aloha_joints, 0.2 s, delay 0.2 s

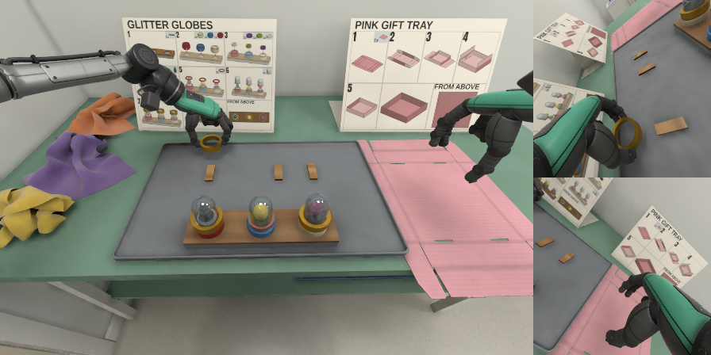R joints 146 93 -117 132 -103 74 -142, 453 -310 173, 0 0 -100, 100 5 0, 69, tips 15 5 124, 24 89 125, 6 89 126, -10 40 66, -22 40 59. L joints 111 34 -113 63 138 -55 -62, 646 142 53, 1 0 -100, -27 96 0, 51, tips 15 -12 124, 23 -78 125, 6 -78 125, -10 -40 60, -21 -41 54. Torso joints 175. Base. Head 0 35. Camera 180 0 417, 68 0 -74, 0 -100 0
[1.936, 0.586, -1.976, 1.091, 2.408, -0.966, -1.089, 0.53, 0.015, -0.012, 0.124, 0.023, -0.078, 0.125, 0.006, -0.078, 0.125, -0.010, -0.040, 0.060, -0.021, -0.041, 0.054, 2.542, 1.623, -2.034, 2.298, -1.792, 1.293, -2.482, 0.72, 0.015, 0.005, 0.124, 0.024, 0.089, 0.125, 0.006, 0.089, 0.126, -0.010, 0.040, 0.066, -0.022, 0.040, 0.059, 0.175, 0.000, 0.000, 0.000, -0.002, 0.612]

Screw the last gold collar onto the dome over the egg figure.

[1.989, 0.590, -1.977, 1.099, 2.413, -1.007, -1.060, 0.37, 0.017, -0.031, 0.122, 0.022, -0.068, 0.124, 0.006, -0.069, 0.123, -0.010, -0.041, 0.058, -0.021, -0.041, 0.052, 2.542, 1.623, -2.034, 2.298, -1.792, 1.293, -2.482, 0.72, 0.015, 0.004, 0.124, 0.024, 0.089, 0.125, 0.006, 0.089, 0.126, -0.010, 0.040, 0.066, -0.021, 0.040, 0.059, 0.175, 0.000, 0.000, 0.000, -0.004, 0.614]
